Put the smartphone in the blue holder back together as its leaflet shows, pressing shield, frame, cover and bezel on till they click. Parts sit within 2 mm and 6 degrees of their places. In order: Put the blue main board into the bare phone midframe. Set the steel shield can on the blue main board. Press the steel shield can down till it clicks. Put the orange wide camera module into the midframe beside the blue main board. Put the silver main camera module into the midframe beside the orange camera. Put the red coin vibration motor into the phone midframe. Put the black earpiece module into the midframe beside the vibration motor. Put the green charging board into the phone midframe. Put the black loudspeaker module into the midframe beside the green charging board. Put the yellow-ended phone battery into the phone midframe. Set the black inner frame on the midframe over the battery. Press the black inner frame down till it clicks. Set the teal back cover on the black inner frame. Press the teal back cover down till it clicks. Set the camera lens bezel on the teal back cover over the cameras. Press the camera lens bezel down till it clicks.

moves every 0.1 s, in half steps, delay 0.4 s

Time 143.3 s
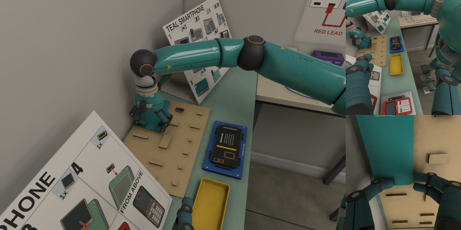C543 R479630376501600501595500470037t500473630i512527631m488527631e552572392 L519578275537551578587511452126t500575645i512426647m488426647e517603181

Rt500500499i500499499m500499499
Rt500501499i500498499m500499499
Rt500502499
Rt500503499i500498499m500498499
Rt500503499i500497499
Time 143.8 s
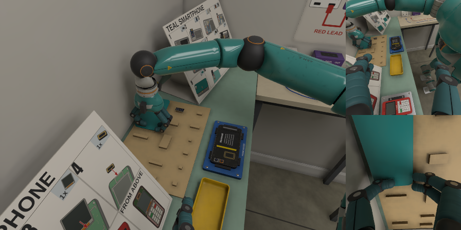C543 R479630376501600501596500470031t500475630i512524631m488523631e553572392 L519578275536551578587511452126t500575645i512426647m488426647e517603181

Rm500498500
hold
Rt500503499
Ri500496499
R500498500
R500492500
R502484500
R513472491
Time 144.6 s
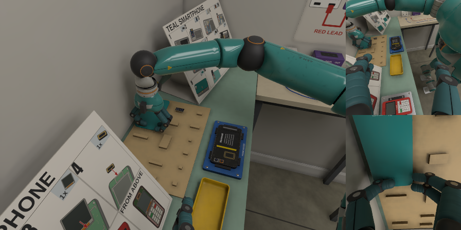C543 R479630376501600501595500470030t500476629i512524630m488522630e553572392 L519578275536551578587511452126t500575645i512426647m488426647e517603181

R530464479
R557464464e536470532
R579470449t500504498m500498499
R590476442t500505498i500496498m500497499
R592484440500502498500t500505498i500495498
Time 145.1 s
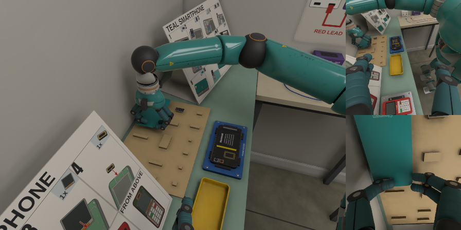C543 R481626375500600501596500470029t500476629i512523631m488521630e553570393 L519578275537551578587511452126t500575645i512426647m488426647e517603181

R594492438t500506498m500496499
R594498438i500494498
R594502438500500498500
R592506438e517488508
R588512440500502498500t500505498i500495498e511490505
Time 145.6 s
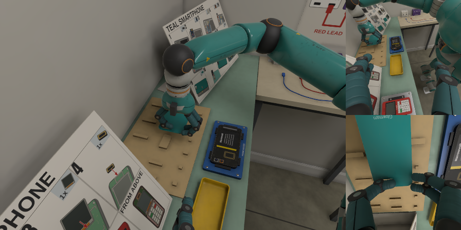C543 R503619360500600501595500470028t500477629i512523630m488521630e565564402 L519578275537551578587511452126t500575645i512426647m488426647e517603181

R581520445t500504498m500497499e502496500
R558524462i500496499
R532524479m500498499
R513516491t500503499
R504506496500500498500
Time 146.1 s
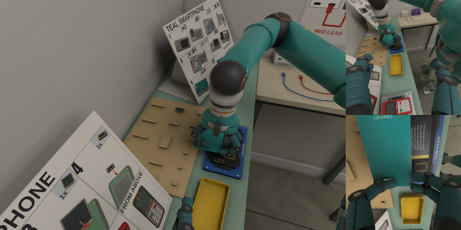C543 R528620344500600502595501469027t500477629i512523631m488521630e571561406 L519578275536551578587511452126t500575645i512426647m488426647e517603181

hold
Ri500497499
hold
hold
hold
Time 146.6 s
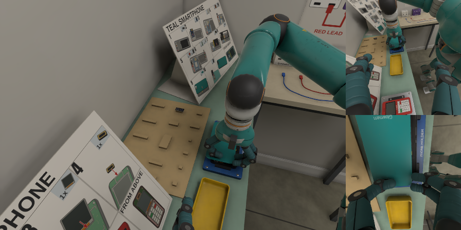C543 R535625340501600501595500469027t500477629i512523631m488521630e570563405 L519578275537551578587511452126t500575645i512426647m488426647e517603181

R512506497506502499500
R521512494510502501500t500502499
R515516494508500501500m500499500
R506516497
R502512500
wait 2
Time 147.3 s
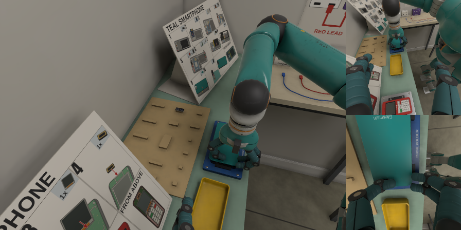C543 R537626339501600506595501468028t500477629i512523631m488521630e568563404 L519578275537551578587511452126t500575645i512426647m488426647e517603181

hold
hold
R500500500496500500500
R500500500494498501500
R502500500494498501500
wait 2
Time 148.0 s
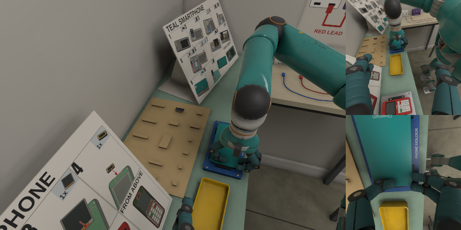C543 R538628339501600506595501468028t500477629i512523631m488521631e567564404 L519578275536551578587511452126t500575645i512426647m488426647e517603181

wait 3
Rt500503499m500498499
hold
hold
R500500502498502500500
R500500502496502500500
hold
Rt500502499i500498499m500499499
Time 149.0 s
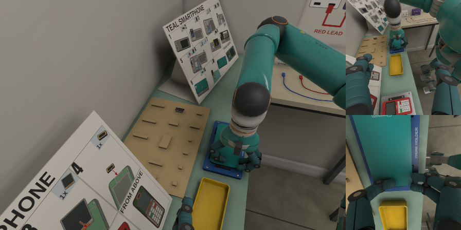C543 R538628339501600503595500469028t500477629i512523631m488521631e569564405 L519578275537551578587511452126t500575645i512426647m488426647e517603181

Rt500501500i500499500m500499500
Rt500499500i500501500m500501500
Rt500498500i500502500m500502500
hold
Ri500501500
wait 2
Rt500496501i500502500m500502500
hold
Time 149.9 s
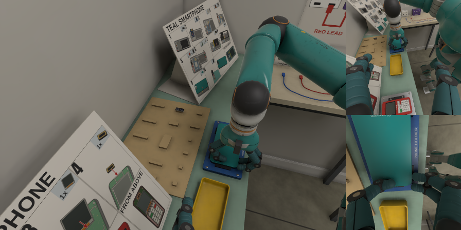C543 R538628339500600501595500468030t500476629i512524631m488523631e570564406 L519578275536551578587511452126t500575645i512426647m488426647e517603181

Rt500495501i500501500
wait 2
Rt500496501
Rt500494501i500503500m500504500
Rt500494501
Rt500495500
Rt500501500
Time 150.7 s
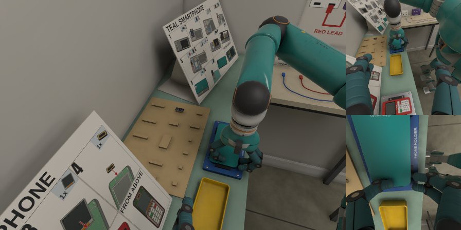C543 R538628339500600501595500468035t500473629i512526631m488524631e570564406 L519578275536551578587511452126t500575645i512426647m488426647e517603181

hold
Rt500503500
hold
hold
hold
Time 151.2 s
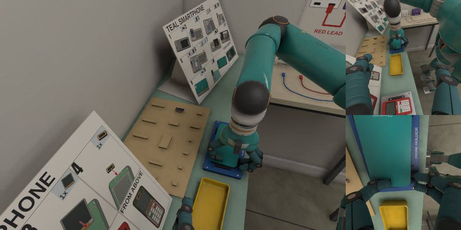C543 R538628339500600501595500468044t500467630i512529631m488528631e570564406 L519578275537551578587511452126t500575645i512426647m488426647e517603181

R502500500
R504500498
R506500497
hold
R502500500
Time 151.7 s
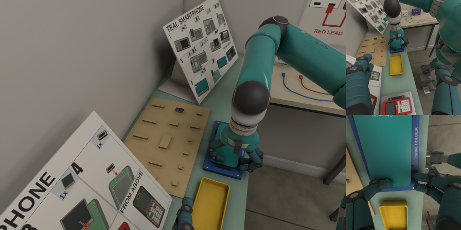C543 R538628339500600501595500468042t500470630i512529631m488528631e570564406 L519578275537551578587511452126t500575645i512426647m488426647e517603181

hold
Rt500501500
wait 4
R498500500
R496500502t500501499
R496492502
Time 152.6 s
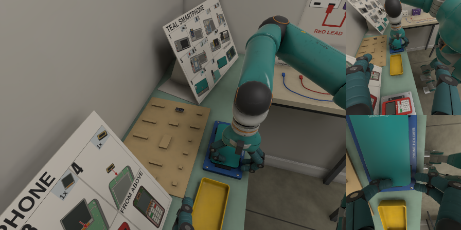C543 R539628339500600501595500468041t500470630i512529631m488528631e570564406 L519578275537551578587511452126t500575645i512426647m488426647e517603181

R496486504
R498482520500498500500t500499501
R498482542t500499501
R498490559498498500500
R499502564
R500510556500498500500
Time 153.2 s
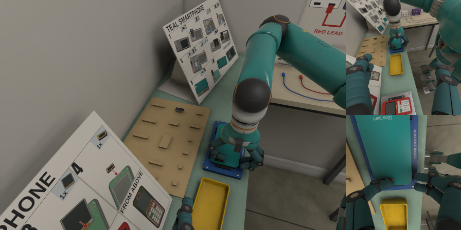C543 R538626340500600501595500468040t500471629i512529631m488528631e571563406 L519578275537551578587511452126t500575645i512426647m488426647e517603181

R498516542500498500500
R498516522
R499512506
R500510500
R500512500
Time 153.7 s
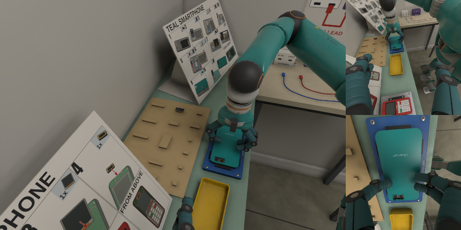C543 R538626354500600500595500470041t500470630i512529631m488528631e584563413 L519578275536551578587511452126t500575645i512426647m488426647e517603181

R500516500
R500520500
R500524500m500501501
R500526500
Rm500501502
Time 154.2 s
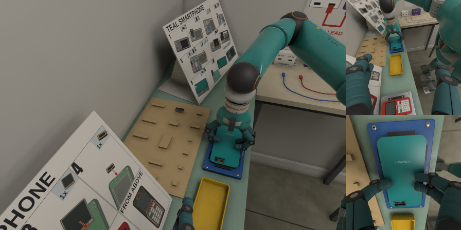C543 R538628356500600500596500470041t500470629i512529630m488528630e586564414 L519578275536551578587511452126t500575645i512426647m488426647e517603181

Ri500500503
R500514500t500501501i500500502m500500502e496498496
R500504500t500503500i500498501m500498501
R502496500t500505499i500497500m500497500
R502486500
R500480498t500498501i500501501m500501501
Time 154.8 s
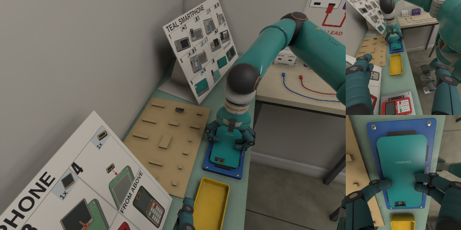C543 R538628356500600500596500470042t500470628i512529629m488529629e586564414 L519578275536551578587511452126t500575645i512426647m488426647e517603181

R500482498
R500490500
hold
Rm500501500
hold
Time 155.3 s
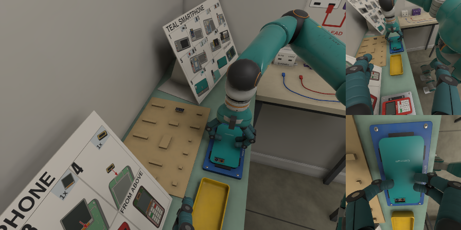C543 R538625356500600500596500470037t500473628i512527630m488527630e586562414 L519578275536551578587511452126t500575645i512426647m488426647e517603181

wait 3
R496492502
R491482509500498500500t500505500i500496500m500496500
R482480522500486500500i500490500m500489500
R471482533500474500500i500490500m500490500
R460486544500460500500t500503500i500495500m500495500
R453490553500446500500i500497500m500497500
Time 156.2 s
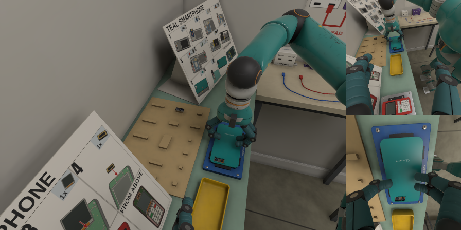C543 R538624356501600500595499470041t500471629i512528630m488529630e586562413 L519578275536551578587511452126t500575645i512426647m488426647e517603181

R452494557500440502500t500502500
R452498557500440502500t500503500m500499500e496500498
R450502558500442500500t500501500m500499500
R450504556500440500500t500504498i500496498m500496498
R450508556500440502500t500501500i500499500m500499500
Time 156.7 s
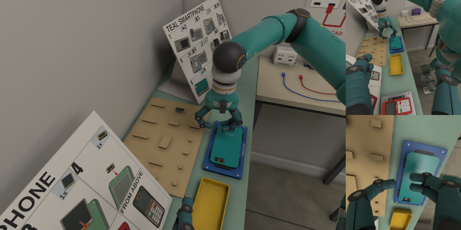C543 R529619366501600500600499500026t500476629i512519630m488519630e587562414 L519578275536551578587511452126t500575645i512426647m488426647e517603181

R452508557502440502500t500504499i500497499m500497499
R452514555502440502500t500501501i500502501m500502501
R453516553500440502500
R461518546500440502500
R470520535502442502500
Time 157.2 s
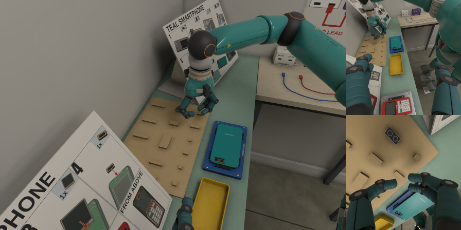C543 R515620382501600499585499553019t500480628i512516630m488516630e583564413 L519578275536551578587511452126t500575645i512426647m488426647e517603181

R478520522502454502500
R487518511500466502500
R496510504500482500500
hold
R500500500
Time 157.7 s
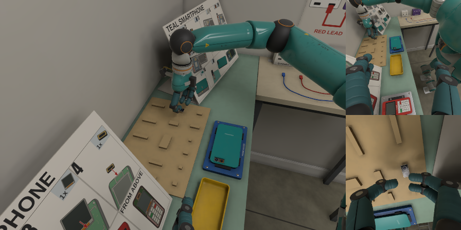C543 R504625395501600500544499590020t500481629i512518630m488518630e577568411 L519578275536551578587511452126t500575645i512426647m488426647e517603181

hold
hold
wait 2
R502506502
R502512502
R502514502
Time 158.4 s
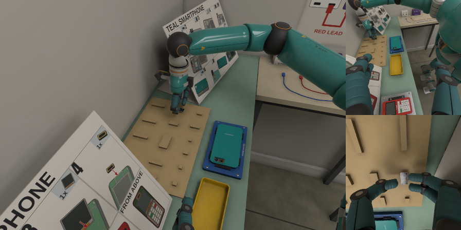C543 R502627397501600501530499596020t500481629i512518630m488518630e576570410 L519578275536551578587511452126t500575645i512426647m488426647e517603181

R500512500
hold
R500502500
Rt500504500i500496500m500496500
Rt500505500i500495500m500495500
Rt500505500i500495500m500495500
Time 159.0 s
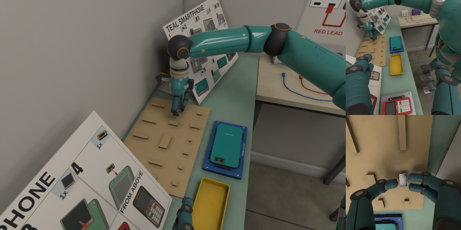C543 R503630397501600501530499596020t500481629i512518630m488518630e576571410 L519578275537551578587511452126t500575645i512426647m488426647e517603181

Rt500503500i500495500m500495500
Rt500503500i500495500m500495500
Rt500499499i500499499m500499499
R500502500t500500498
Rt500503498i500498498m500498498
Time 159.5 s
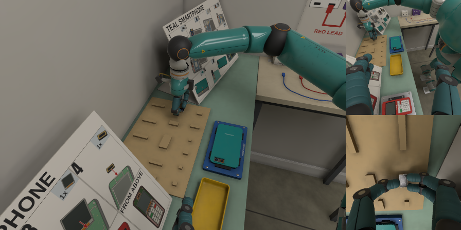C543 R503630397501600501530499596011t500486629i512514630m488514631e576571410 L519578275537551578587511452126t500575645i512426647m488426647e517603181

Ri500498500
Rm500498500
R500500500502500500500t500502499
hold
R500502500500500500500i500498499
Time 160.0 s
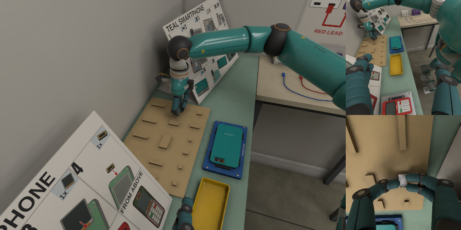C543 R503630397501600501530499596010t500485629i512512630m488512630e576571411 L519578275537551578587511452126t500575645i512426647m488426647e517603181

R500500500
R500494500
R502486498
R506474485e504484502
R515468468e510480501
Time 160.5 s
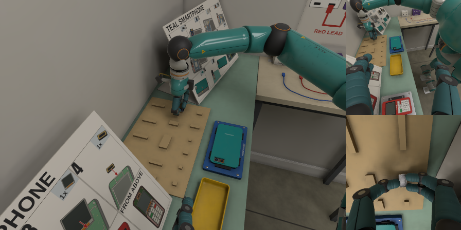C543 R503630397501600501530499596010t500485629i512512631m488512631e576571410 L519578275536551578587511452126t500575645i512426647m488426647e517603181

R526472445e512480503
R538480424
R543482411
R545488407
R545494407
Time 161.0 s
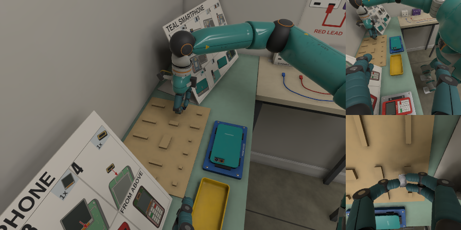C543 R505624392501600501530499595010t500485629i512512631m488512631e577568411 L519578275537551578587511452126t500575645i512426647m488426647e517603181

R545498407
R545500407
R545504409
R543508413498498498500
R538512422e470498483
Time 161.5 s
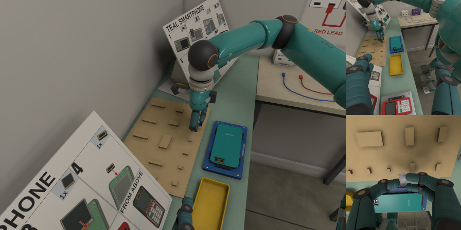C543 R517621368500600501530498595010t500485629i512512631m488512631e579565411 L519578275537551578587511452126t500575645i512426647m488426647e516603181

R526516443
R515518466
R506512485
hold
hold
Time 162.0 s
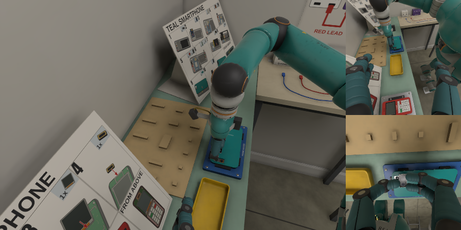C543 R528623345501600501529499596010t500485629i512512631m488512631e571565407 L519578275537551578587511452126t500575645i512426647m488426647e517603181

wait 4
R502506500
R502510500
R502512502
R500512500
R500508500
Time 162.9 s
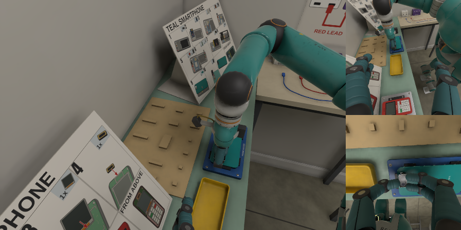C543 R530625342501600500529499596010t500485629i512512631m488512631e569566405 L519578275537551578587511452126t500575645i512426647m488426647e517603181

Rt500502500m500498499
Rt500501500i500499500m500499500
Rt500499500i500501500m500501500
Rt500497500i500503500m500503500
Rt500496500i500504500m500504500
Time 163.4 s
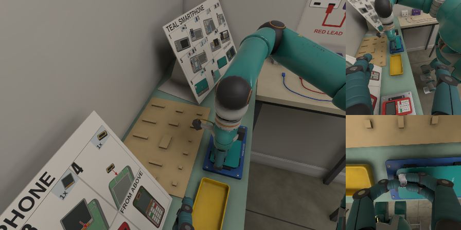C543 R530627342501600500529499596010t500485629i512512631m488512631e569567406 L519578275536551578587511452126t500575645i512426647m488426647e517603181

Rt500498500
hold
hold
hold
hold
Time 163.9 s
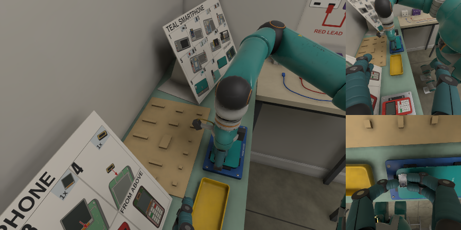C543 R530627342501600500529499596015t500483630i512515631m488515631e569567406 L519578275537551578587511452126t500575645i512426647m488426647e517603181

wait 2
R500494498
R500488498t500506500i500495500m500495500
Rt500507500i500494500m500494500
Rt500503499i500497499m500497499
R500500500t500504498i500496498m500496498
Rt500501500i500498500m500498500
Rt500502499i500497499m500497499
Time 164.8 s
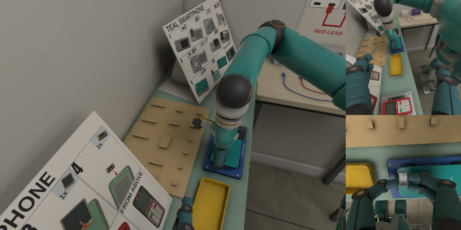C543 R530626341501600500529499596012t500485630i512514631m488514631e569567406 L519578275537551578587511452126t500575645i512426647m488426647e517603181

Rt500506496i500494497m500494497
R500506500t500500501i500500501m500501500
R500512500i500502501m500502501
R502512500
R500510498
R500512500
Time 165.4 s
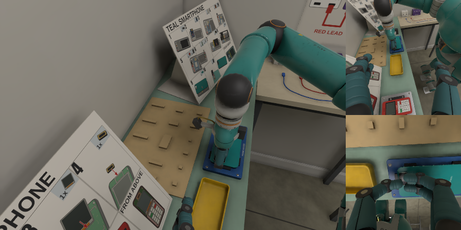C543 R530626341501600500529499596000t500492627i512507629m488507629e569566406 L519578275537551578587511452126t500575645i512426647m488426647e517603181

R500516500t500498501i500501501m500501501
Ri500501502
Rt500498502m500501502
R502506500t500497503i500502503
R502500500m500501503
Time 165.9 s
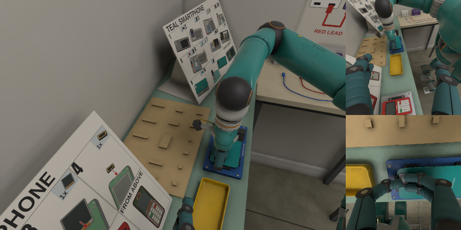C543 R530628341500600500529500596002t500490628i512509629m488510629e569567406 L519578275536551578587511452126t500575645i512426647m488426647e517603181

R502494500
R502486500t500493502i500507502m500506502
R500482500t500487501i500513500m500513500
R500482500t500490500i500510499m500511499
R500490500t500495499m500507499
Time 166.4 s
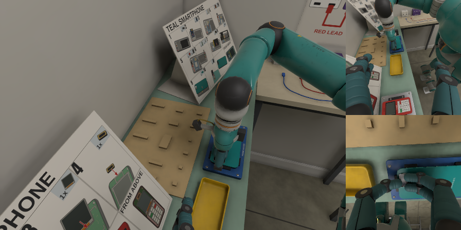C543 R530627341501600500529499596004t500489630i512510631m488510631e569568406 L519578275537551578587511452126t500575645i512426647m488426647e517603181

Rt500499498m500502499
Rt500500499
R500500500
hold
hold
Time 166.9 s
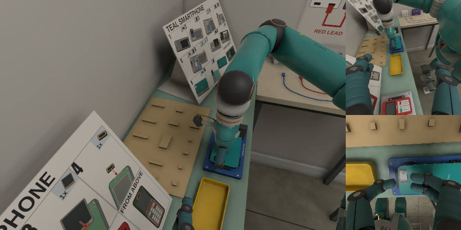C543 R530624341501600500529499596027t500477629i512521631m488521631e569566405 L519578275536551578587511452126t500575645i512426647m488426647e517603181

hold
R503480506
R505458514502500502500t500496500i500504500m500504500
R511442529503500506500t500489501i500512502m500513502e533462511
R519434544505500512500t500486507i500518511m500518511e557458522
R524434560510500517500t500486511m500515511
R529440567512500523500
R530444573513500525500
R532450575513500525500
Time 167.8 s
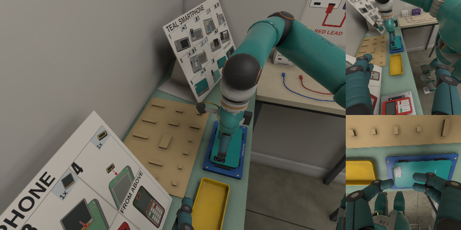C543 R532614346498600502529499596041t500470631i512529633m488529632e573561407 L519578275537551578587511452126t500575645i512426647m488426647e517603181

R532456571513500525500
R527464564513500525500
R519474550510500521500t500499499
R513484533507500513500t500499500
R506492515505500508500
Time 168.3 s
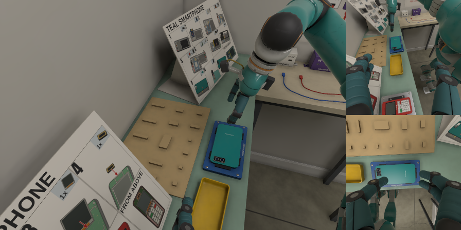C543 R539598365476596512530495595065t500459642i512540642m488541642e598554415 L519578275537551578587511452126t500575645i512426647m488426647e517603181

hold
hold
hold
hold
hold
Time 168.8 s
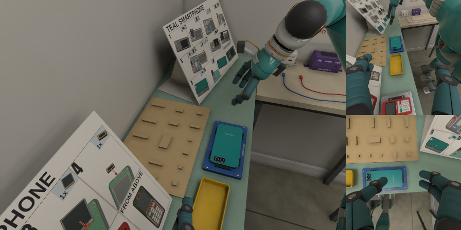C543 R543593375462591519530493595066t500458641i512540642m488541642e618554416 L519578275537551578587511452126t500575645i512426647m488426647e517603181

hold
hold
hold
hold
hold
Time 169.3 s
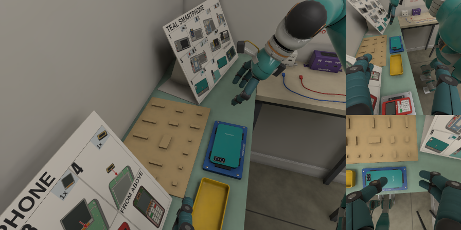C543 R543593375462591519530493595066t500458641i512540642m488541642e617554416 L519578275537551578587511452126t500575645i512426647m488426647e517603181

hold
hold
hold
hold
hold
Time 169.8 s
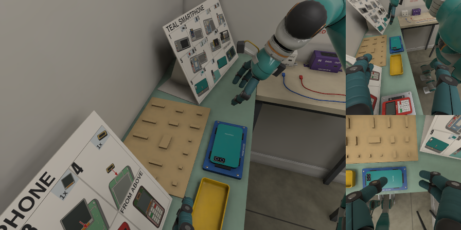C543 R542593375462591519530493595066t500458641i512540642m488541642e617554416 L519578275536551578587511452126t500575645i512426647m488426647e517603181

done
